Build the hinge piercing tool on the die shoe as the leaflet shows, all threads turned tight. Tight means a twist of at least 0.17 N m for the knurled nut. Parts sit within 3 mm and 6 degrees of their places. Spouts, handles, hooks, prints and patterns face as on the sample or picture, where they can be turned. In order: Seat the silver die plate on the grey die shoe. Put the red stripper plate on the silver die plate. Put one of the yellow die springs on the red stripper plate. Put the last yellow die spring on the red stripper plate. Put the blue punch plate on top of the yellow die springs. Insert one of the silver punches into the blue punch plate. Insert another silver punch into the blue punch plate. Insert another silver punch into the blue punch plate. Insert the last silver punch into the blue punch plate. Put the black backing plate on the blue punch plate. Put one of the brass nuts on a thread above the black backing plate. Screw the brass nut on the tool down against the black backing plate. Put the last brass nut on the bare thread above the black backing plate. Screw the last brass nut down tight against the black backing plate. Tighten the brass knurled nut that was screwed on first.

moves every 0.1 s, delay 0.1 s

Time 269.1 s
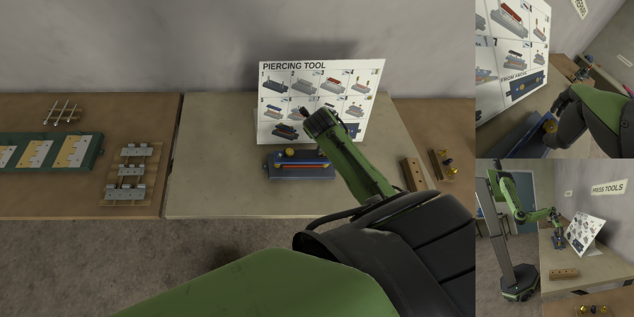C560 R579659355502600501595498530042t516517624i524574625m506575626r490540566e585615279

R492501498500486500500t500505500
R493501498500483499500t499504500
R497501499500482498500t499500500
R499500500501482497500t499498500
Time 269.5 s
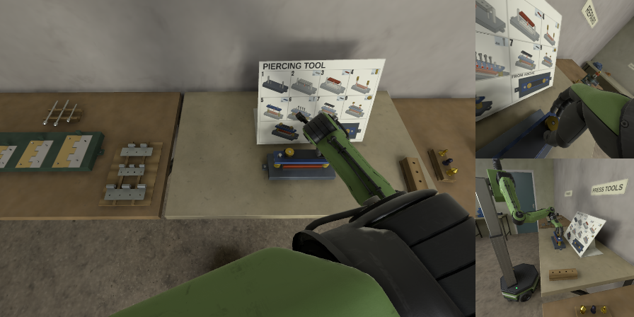C560 R576659354503600501589497545037t517522624i524574625m506575626r490540566e587615275

R499500500501483497500t499497500
R499500500500490498500
R499500500
hold
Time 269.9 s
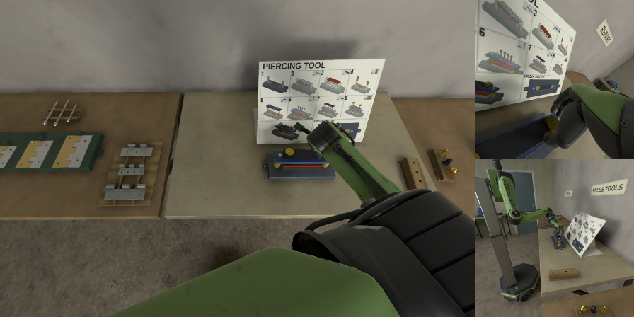C560 R576659354506600502577494564039t516520624i524574625m506575626r490540566e591612272

hold
Rt500504501i500496500m500495500
Ri500495500m500494500
Rt500505500i500495500m500494500
